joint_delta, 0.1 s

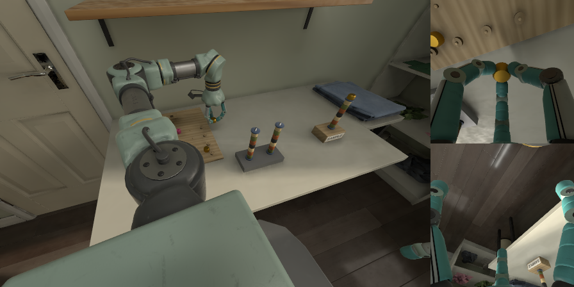R joints 117 18 -103 100 -96 98 138, 451 -34 227, 0 0 -100, 0 100 0, 142, tips 0 -82 147, 71 41 147, -71 41 147. L joints 89 101 -91 96 -124 107 58, 277 637 92, 0 0 -100, -11 99 0, 20, tips 0 17 146, 16 -9 146, -16 -10 146. Torso joints 253. Base. Head 67 46. Camera 55 77 550, 27 64 -72, 92 -38 0

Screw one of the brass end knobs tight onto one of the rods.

R500500500501500500501500 L513465536545471569680485t500490495i487507493m512508493 B500500500 E499500
